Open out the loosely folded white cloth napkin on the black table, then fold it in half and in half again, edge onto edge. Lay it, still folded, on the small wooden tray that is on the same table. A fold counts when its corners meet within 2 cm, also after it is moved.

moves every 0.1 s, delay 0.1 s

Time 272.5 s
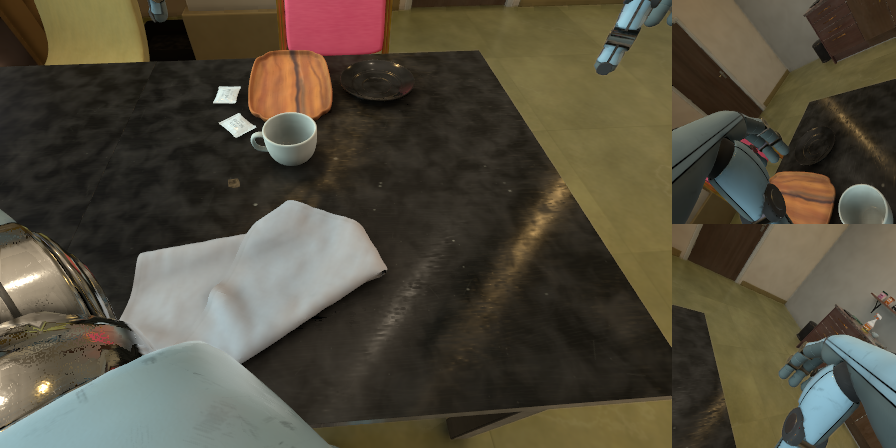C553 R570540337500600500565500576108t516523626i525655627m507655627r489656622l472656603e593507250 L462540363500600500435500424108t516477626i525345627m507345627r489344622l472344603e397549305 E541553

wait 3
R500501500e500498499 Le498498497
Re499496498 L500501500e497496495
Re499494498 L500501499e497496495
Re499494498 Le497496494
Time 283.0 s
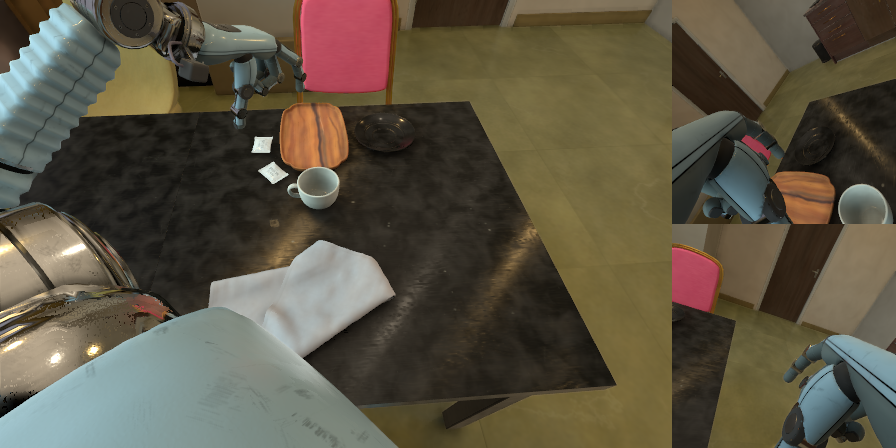C553 R624586301475597508527500596073t516523626i516655627m507569582r491563571l479561563e604581201 L473585374498600500436499423071t516477627i516345627m507431581r490438573l480439563e402572298 E541553

L514518484501495510500t500492502i500512504m500500497r500500497l500500498
L517523480501493512500t500494501i500510500m499500500r500499499l501500500
L519526479501493513500t500493502i500509499m500500501l501500501
L520527478501493514500t500487500i500507498
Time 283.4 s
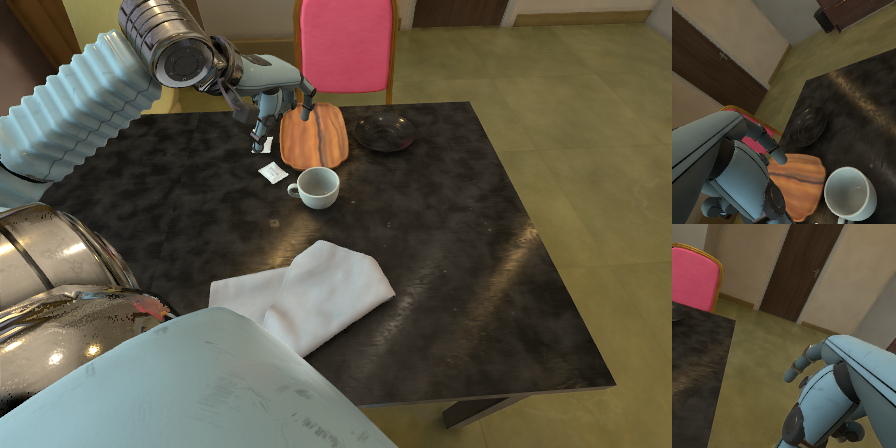C553 R624586301475597507527500596073t516523626i516655627m507569582r491563571l479561563e604580201 L479595366481598501444490417058t516469628i517358628m507431581r491437572l480439562e403571302 E541553

L520527478500493514500t500488499i500510499
L520527478499494514500i500511500
L519530479498494513500t500496498i500512500
L519534479497495512500t500496499i500512500
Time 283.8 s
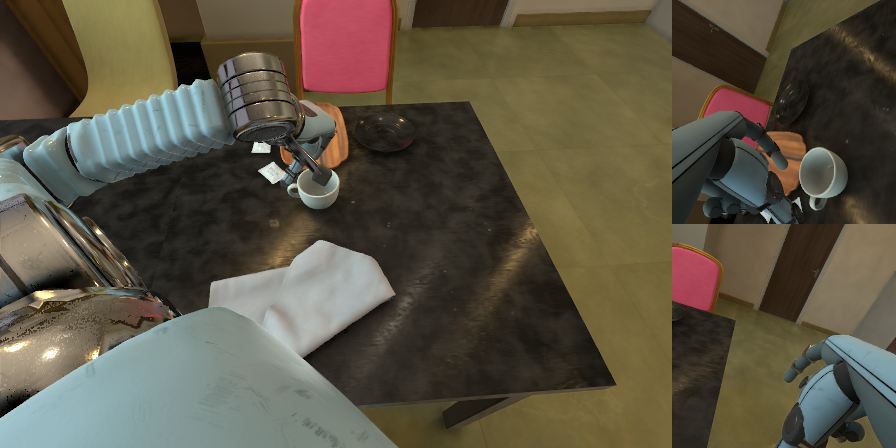C553 R624586301475597507527500596073t516523626i516655627m507569582r491563571l479561563e604580201 L486605358462593498455480413042t516459628i517369628m507431582r491437572l480439563e411570312 E541553

L517536481497497510500t500489500i500511500
L514537484496499507500t500488500i500510500
L510537487495500504500t500488500i500505500
R499499499 L508536490495500502500t500488499i500504500
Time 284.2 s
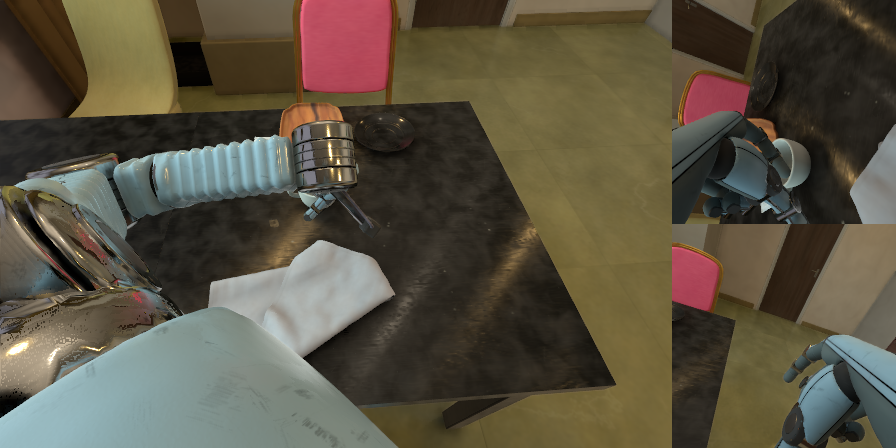C553 R624586301475597507527500596073t516523626i516655627m507569582r491563571l479561563e604580201 L492621350450587492463470412025t517448628i517383628m507431582r491437572l480439563e425580318 E541553

L506529493497500501500t499499500m500501499r500500499
L505520495498500500500t499500500i500504499m500501496r500500496l500500497
L502510497t499495500i499500500m500501500r500500499l501500500
R500500500 Lt499495499i500499500r500500501l500500501
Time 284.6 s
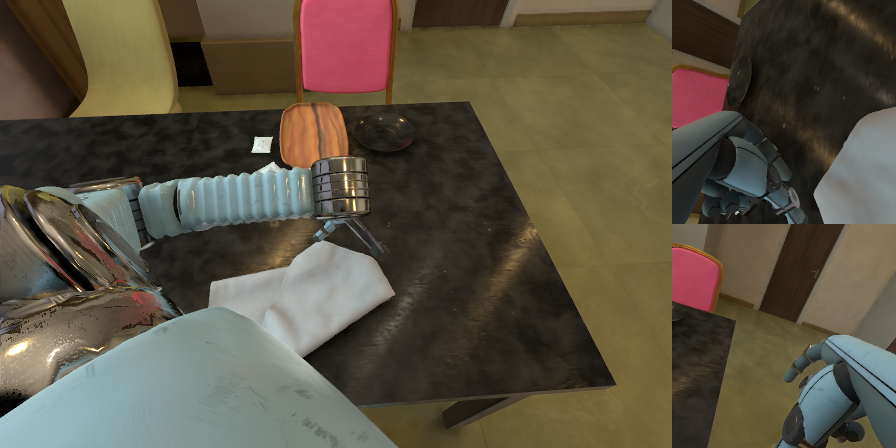C553 R624586301475597507527500596073t516523626i516655627m507569582r491563571l479561563e604580201 L495633347449585488464466413018t517444628i517387627m507431581r491437570l479439561e429586316 E541553

L500500499500500500500t499496499
Lt499496499
Lt499499500i500502500m500501499r500500499l501500499
L500501500i499500500m500501500l501500500
L500506499t499498500
